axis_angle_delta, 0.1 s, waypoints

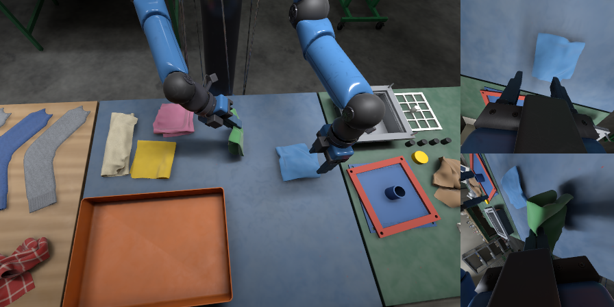R 397 61 132, 0 69 -72, 0 -72 -69, 6. L 512 312 132, 11 1 -99, -99 -13 -11, 60. Base. Camera 738 10 704, -39 5 -92, 0 100 6

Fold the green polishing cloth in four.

right position: -0.1 -0.6 0.0; rotation: -0.44 -0.90 0.04 0.5; gripper: 0.0
left position: 0.0 0.0 0.0; rotation: -0.17 -0.90 -0.39 0.8
base: 0.0 0.0 0.0
